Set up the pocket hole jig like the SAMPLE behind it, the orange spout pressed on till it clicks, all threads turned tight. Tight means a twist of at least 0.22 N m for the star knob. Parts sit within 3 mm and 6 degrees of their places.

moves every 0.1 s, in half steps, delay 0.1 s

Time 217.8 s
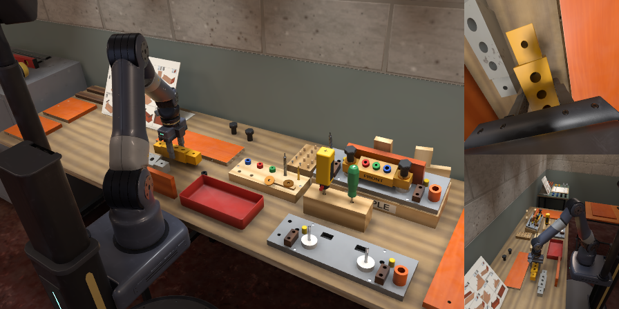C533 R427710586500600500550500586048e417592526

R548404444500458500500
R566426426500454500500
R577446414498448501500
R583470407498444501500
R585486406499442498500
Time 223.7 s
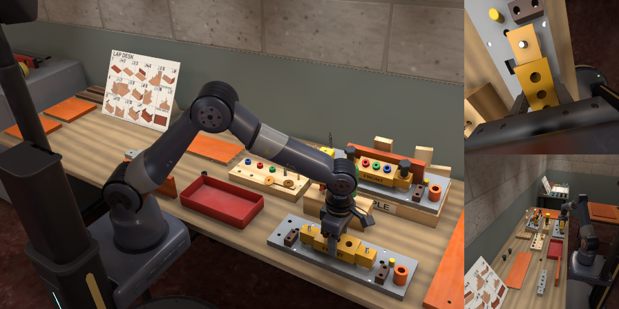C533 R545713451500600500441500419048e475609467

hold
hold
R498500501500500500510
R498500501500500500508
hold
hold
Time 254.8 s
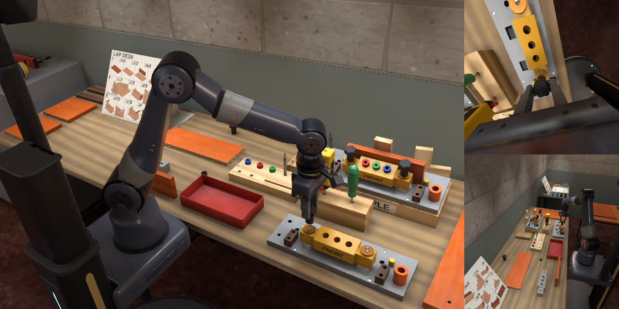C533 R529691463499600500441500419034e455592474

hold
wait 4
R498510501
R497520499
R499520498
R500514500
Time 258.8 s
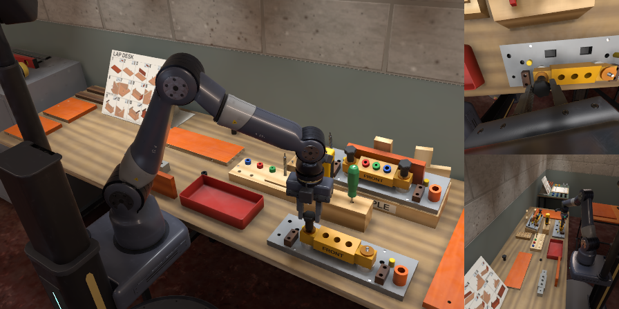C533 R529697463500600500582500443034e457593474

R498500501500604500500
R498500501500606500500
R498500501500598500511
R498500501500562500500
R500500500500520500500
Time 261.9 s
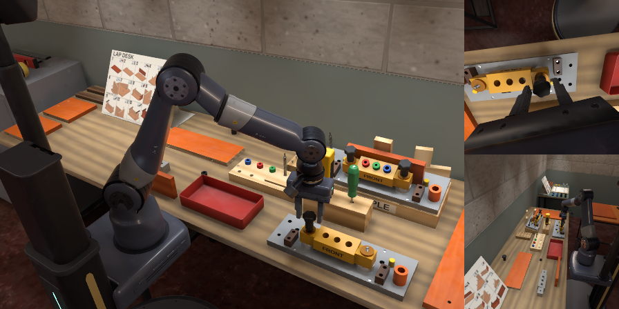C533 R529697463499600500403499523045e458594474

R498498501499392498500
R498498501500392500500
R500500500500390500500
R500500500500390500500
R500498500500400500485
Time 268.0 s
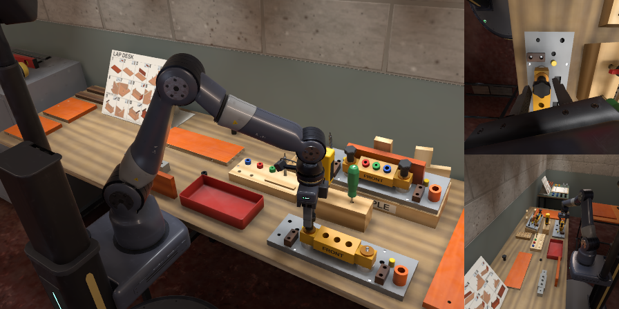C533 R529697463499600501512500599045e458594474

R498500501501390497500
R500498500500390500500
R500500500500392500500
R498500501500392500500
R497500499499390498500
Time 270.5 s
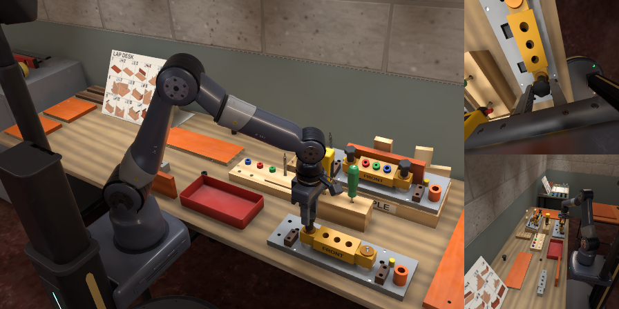C533 R529697463500600500426500433034e458594474

R499498498500608500500
R499498498500610500500
R499498498500608500500
R497498499501610502500
R497498499501610502500
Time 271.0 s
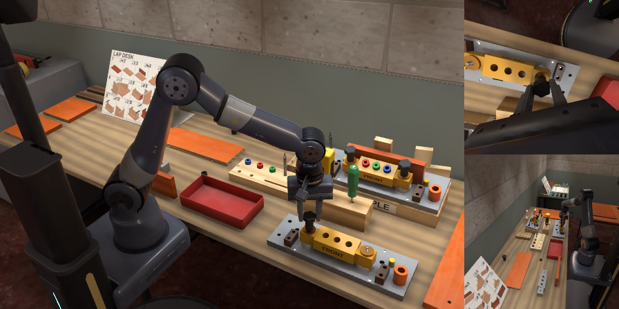C533 R529697463500600500404500529034e458594474

R497498499501608502500
R497498499501610502500
R497498499501610502500
R497498499501610502500
R497498499501610502500
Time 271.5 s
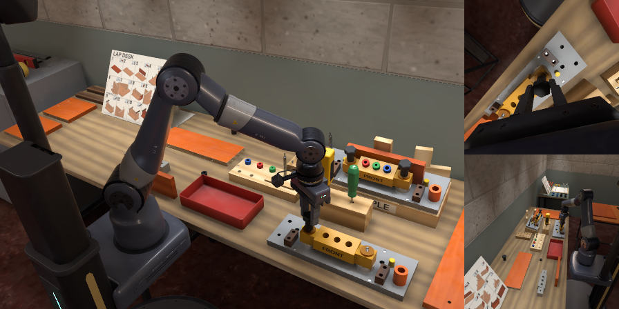C533 R529697463500600500477500597034e458594474

R497498499503608501500
R497498499503608501500
R497498499503610501500
R498498501503610501500
R498498501503610501500
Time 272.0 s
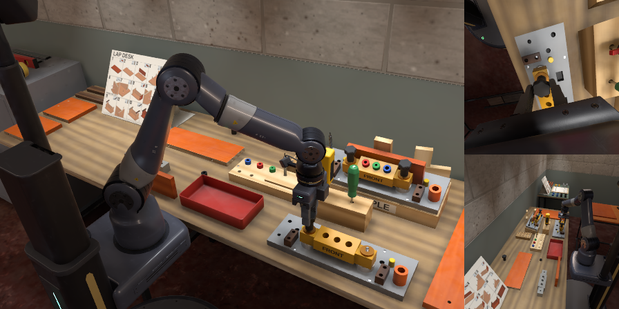C533 R529697463500600500571500570034e458594474

R498498501502610499500
R498498501502610499500
R498498501502608499500
R498498501500608500500
R498498501500610500500
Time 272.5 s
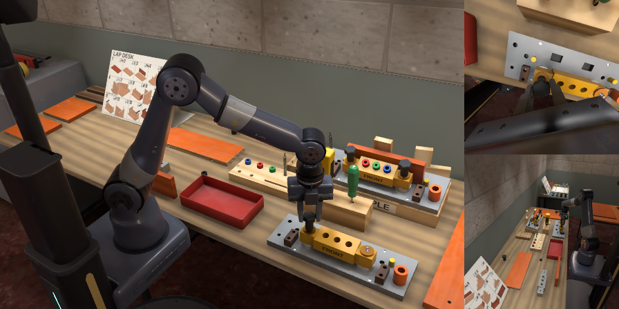C533 R529697463500600501599500484034e458594474

R498498501500610500500
R498498501500608500500
R500498500500610500500
R500498500500602500511
R500498500500564500500
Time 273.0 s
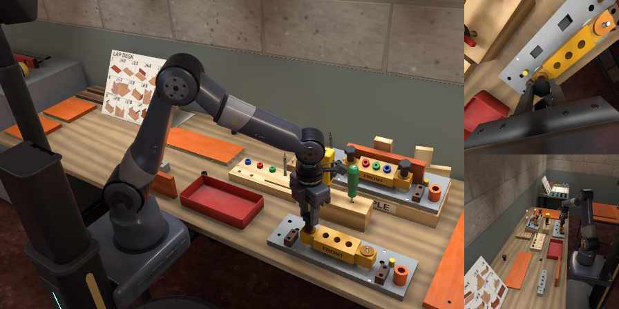C533 R529697463500600500527500404034e458593474

hold
R498500501500504500500
hold
hold
hold
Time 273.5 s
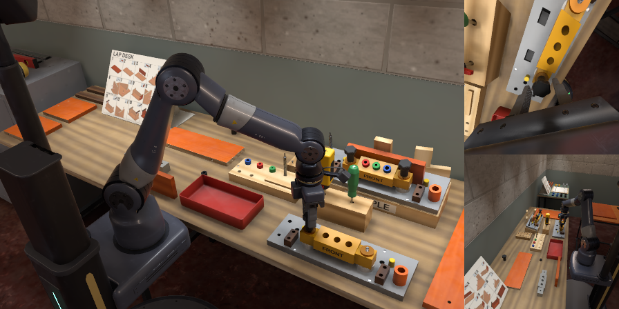C533 R529697463500600500509500400045e458593474

R498500501500454500500
R498500501500408500500
R500498500500392500500
R499498498500390500500
R499500498500392500500
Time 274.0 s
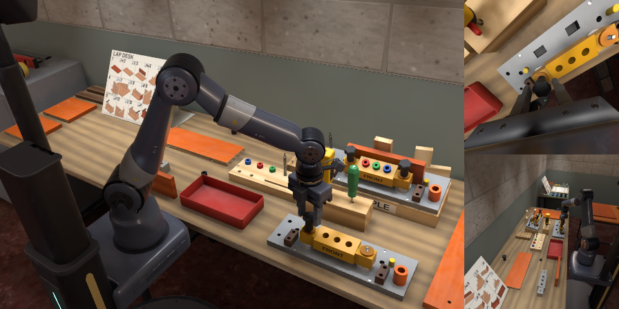C533 R529697463500600500575500434045e458594474

R498500501500390500500
R498498501500392500500
R498498501500392500500
R500500500500392500500
R500500500502390499500
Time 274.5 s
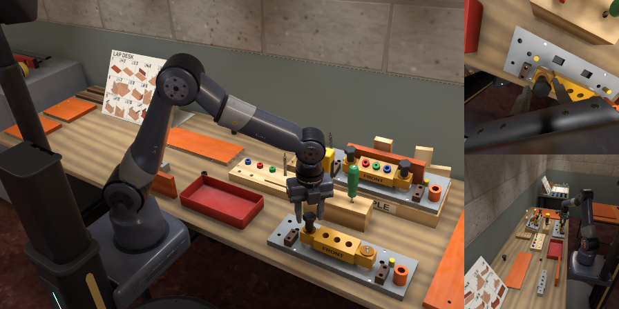C533 R529697463500600501595500530045e458594474

R500498500502390499500
R497498499499392498500
R498500501499390498500
R498500501500392500500
R500500500500392500500
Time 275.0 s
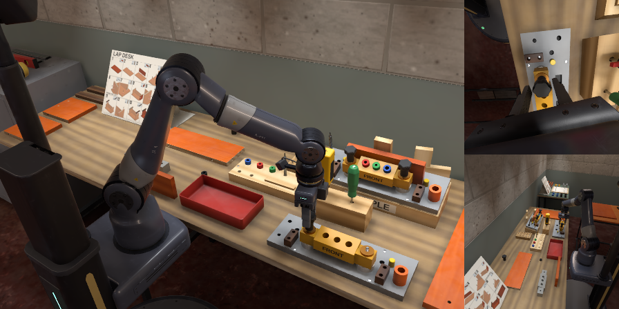C533 R529697463500600501523499597045e458594474

R500498500499390498500
R500498500499390498500
R498498501500388500500
R497500499500390500500
R499500498499390498500
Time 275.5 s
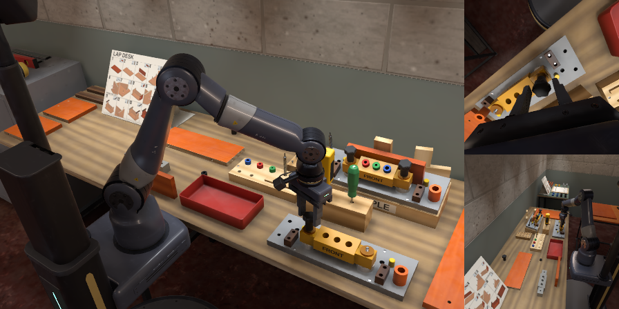C533 R529697463499600501427499569045e458594474

R500500500499390498500
R498498501500392500500
R498498501500392500500
R500500500499392498500
R500500500499390498500
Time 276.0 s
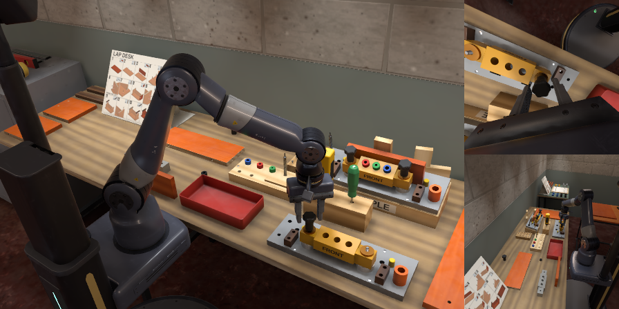C533 R529697463500600500404500473045e458594474

R498498501500390500500
R498498501500390500500
R500500500500398500500
R500500500499438498500
R498500501499478498500
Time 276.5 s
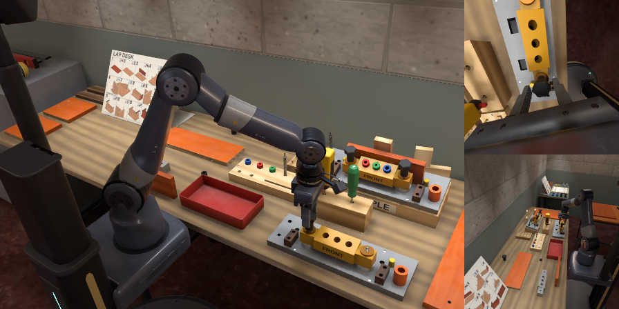C533 R529698463500600500461500408045e458594474

hold
R500498500500500500485
R500498500
hold
hold
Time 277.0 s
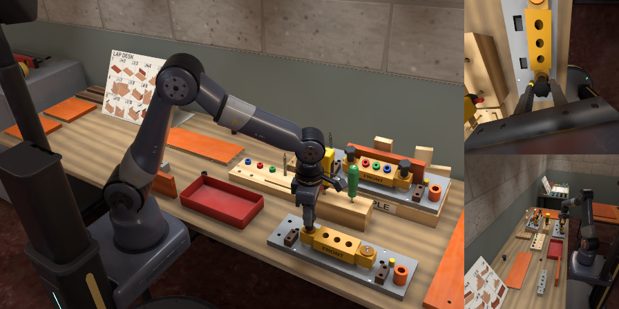C533 R529697463500600500463500407034e458593474

hold
R497500499500502500494
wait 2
R497500499501546502500
R497500499501592502500
R497500499501608502500
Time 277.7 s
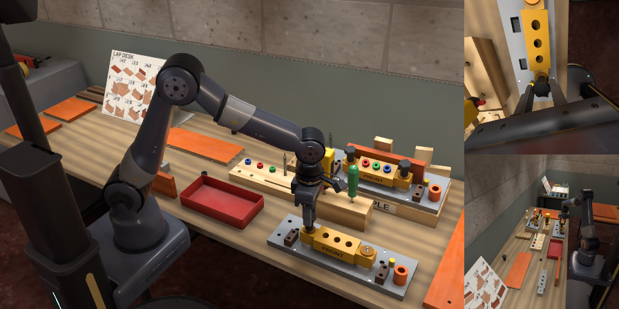C533 R529697463500600500441500419034e458594474

R498500501500608500500
R498500501500610500500
R498500501501608502500
R498500501501610502500
R498500501501610502500
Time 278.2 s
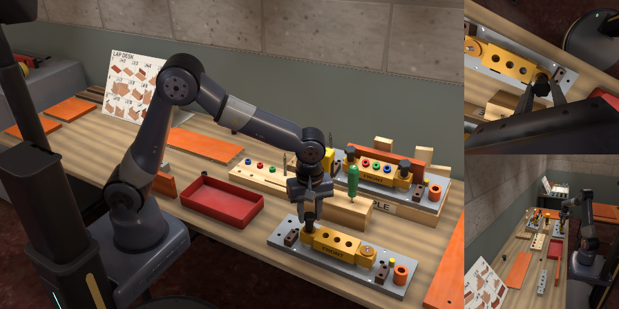C533 R529697463500600500400500508034e458594474

R498500501501610502500
R498500501501608502500
R498500501503608501500
R498500501503608501500
R498500501503610501500
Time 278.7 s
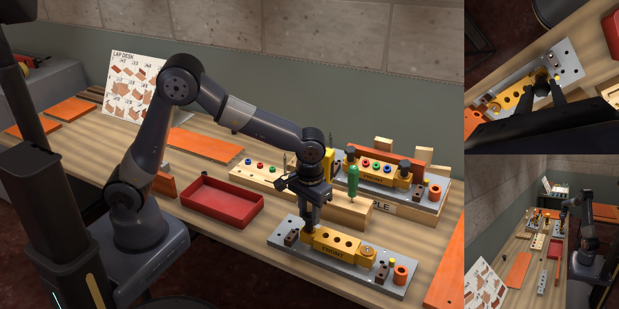C533 R529697463500600500457500590034e458594474

R498500501503608501500
R498500501503608501500
R498500501503610501500
R498500501503610501500
R498500501502608499500
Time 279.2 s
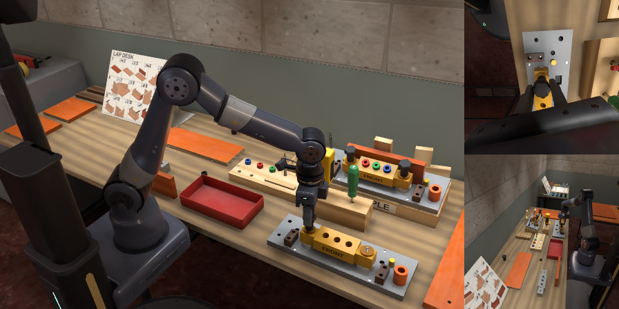C533 R529697463499600500555500583034e458594474

R498500501502610499500
R500500500502608499500
R499500498502610499500
R499500498500610500500
R497500499500610500500
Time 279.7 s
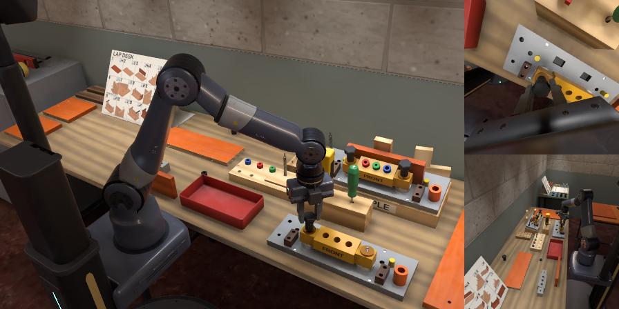C533 R529698463500600501600500494034e458594474

R497500499500608500500
R497500499500610500500
R497500499500608500500
R497500499500610500500
R497500499501602502511
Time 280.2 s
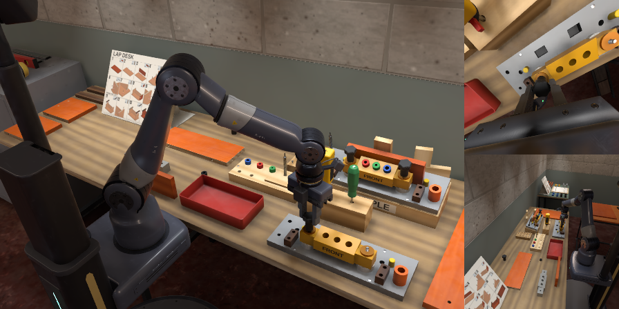C533 R529698463501600500547500412034e458594474

R497500499501564502500
R498500501500522500500
hold
R500498500
hold
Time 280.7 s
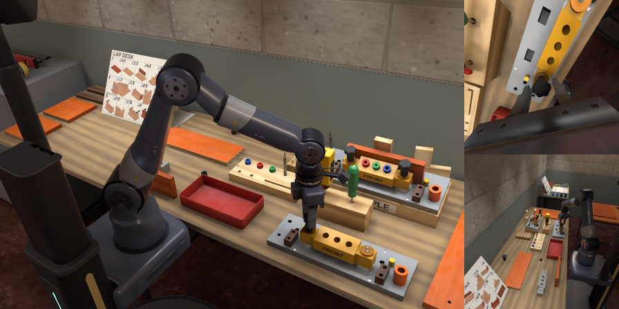C533 R529698463500600500509500400045e458594474

hold
hold
R498500501500458500500
R498500501500414500500
R500500500500400500500
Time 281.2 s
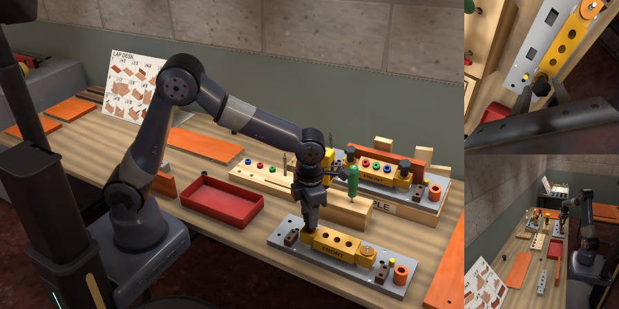C533 R529698463500600500541500409045e458594474

R500498500500400500500
R498498501500398500500
R498498501501398497500
R500500500501398497500
R499500498500398500500
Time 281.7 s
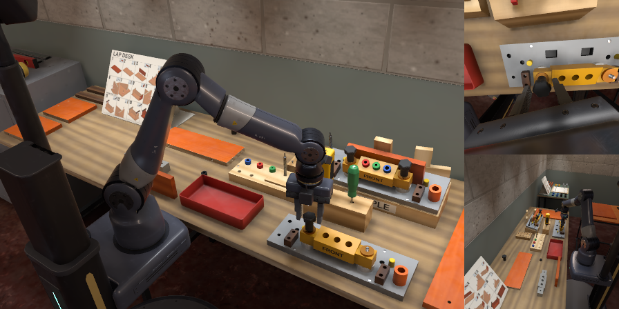C533 R529698463501600501598500480045e458594474

R500500500498398501500
R498498501500398500500
R498498501500398500500
R497498499499398498500
R498500501500400500500
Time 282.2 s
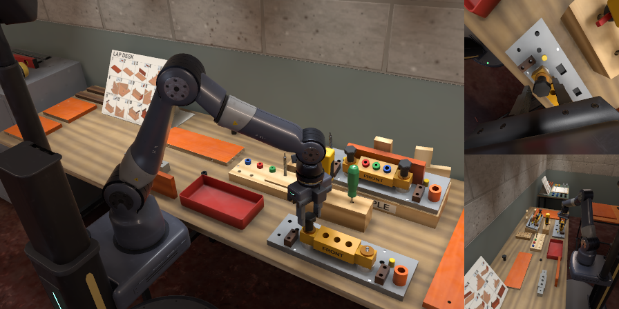C533 R529698463500600501572500570045e458594474

R500500500500406500500
R500500500500440500500
hold
hold
R500498500500500500483
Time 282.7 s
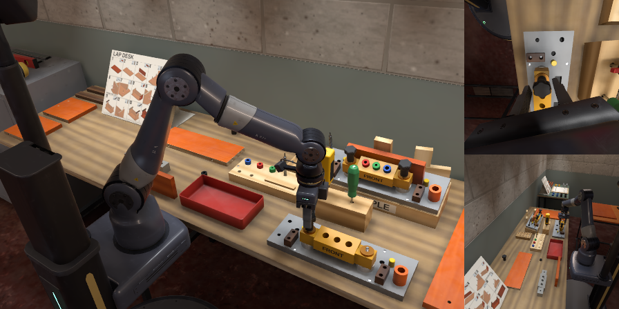C533 R529698463500600501534500594045e458594474

hold
R498500501
hold
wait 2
R498500501500544500490
R498500501500588500500
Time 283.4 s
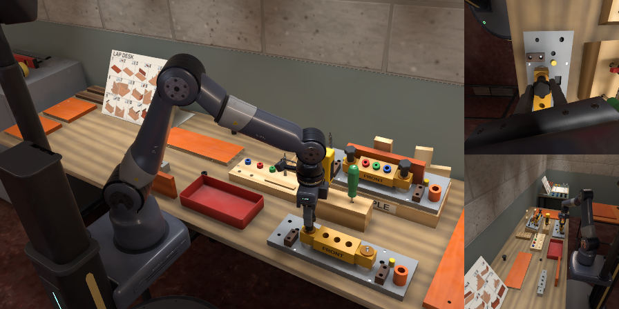C533 R529698463500600501538500593034e458594474

R498500501500604500500
R498500501500606500500
R498500501500606500500
R498500501500600500500
R498500501500572500500
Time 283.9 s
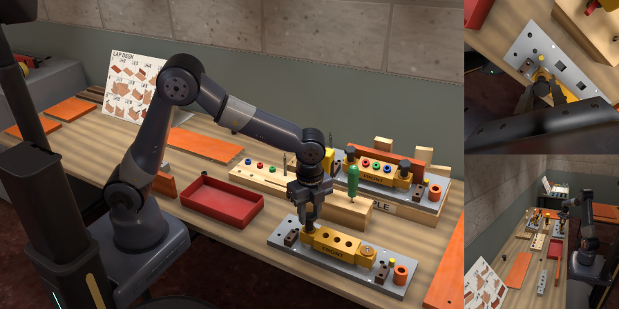C533 R529698463500600501598500520034e458594474

R498500501500542500500
R498500501500528500500
R498500501500524500500
R498500501500524500500
R498500501500524500500
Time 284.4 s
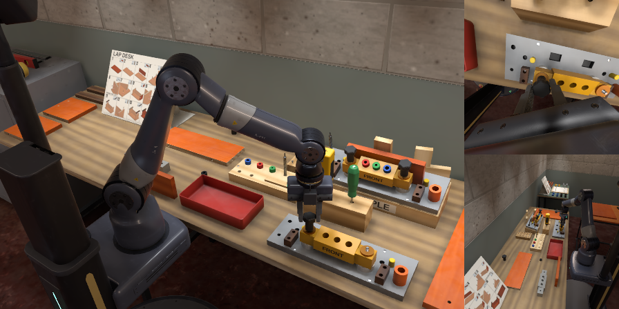C533 R529698463500600500599500483034e458594474

R498500501500524500500
R498500501500524500500
R498500501500524500500
R498500501500524500500
R498500501500524500500
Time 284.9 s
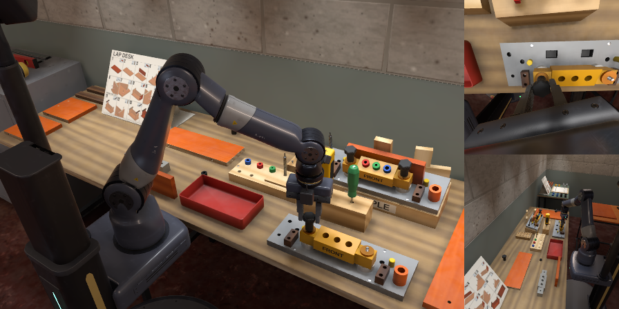C533 R529698463500600500592500460034e458594474

R498500501501524502500
R498500501503526501500
R498500501502526499500
R498500501500524500500
R498500501501524502500
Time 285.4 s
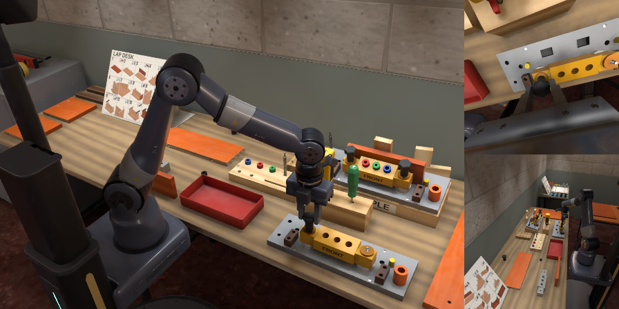C533 R529698463501600500580500440034e458594474

R498500501501524502500
R498500501501524502500
R498500501501524502500
R498500501501524502500
R498500501501524502500
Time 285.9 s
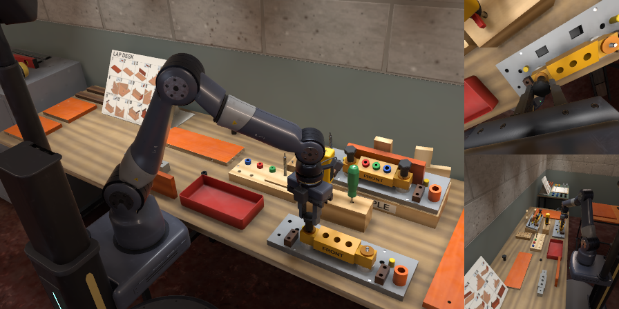C533 R529698463501600500564500423034e458594474

R498500501501524502500
R498500501501526502500
R498500501501526502500
R498500501503524501500
R498500501503524501500
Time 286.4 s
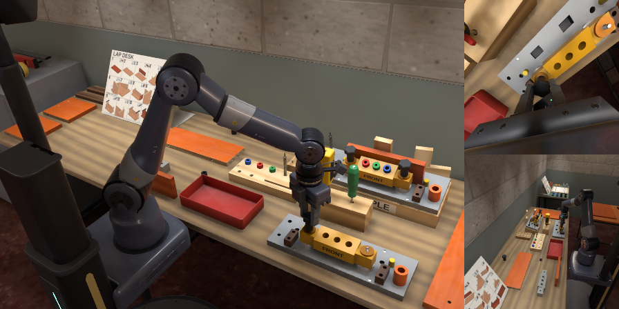C533 R529698463501600500544500410034e458594474

R498500501503524501500
R498500501503526501500
R498500501503526501500
R498500501503524501500
R498500501503518501500
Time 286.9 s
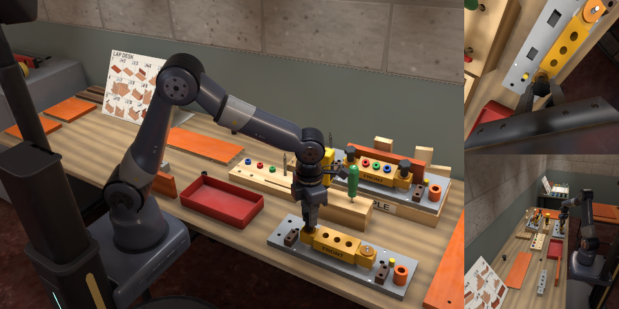C533 R529698463500600500523500403034e458594474

R498500501503512501500
R500500500500496500500
hold
hold
hold
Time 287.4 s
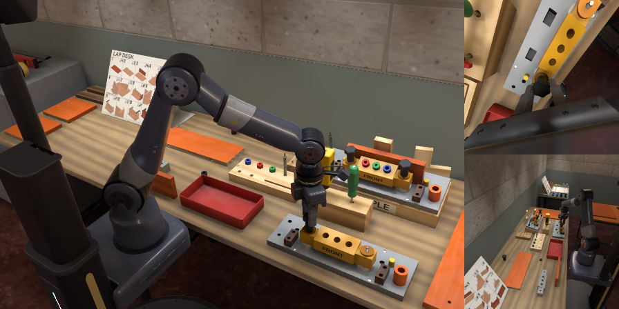C533 R529698463500600500519500402034e458594474

hold
R498500501500498500511
hold
hold
R500498500
R500486500
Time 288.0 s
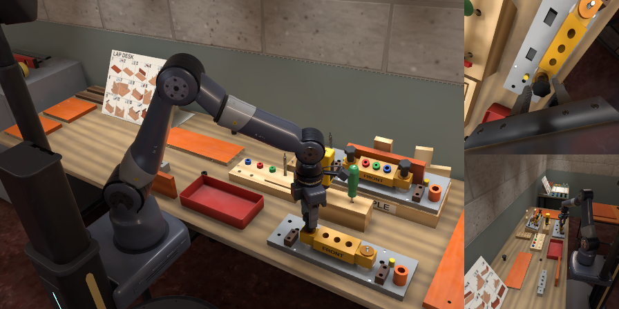C533 R529698463500600500520500402045e458594474

R500464500
R492450520500496500507
R480450557500488500500
R469462594500480500500
R465484612500474500500
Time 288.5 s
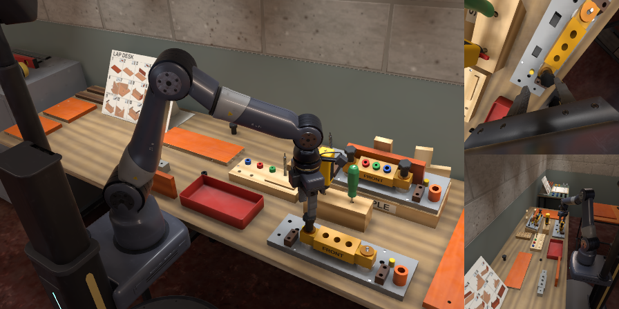C533 R527688471500600500526500404052e450589479

R462496620500470500500
R463500622500468500500
R462500620500466500500
R461500623503464501500
R462500620503462501500
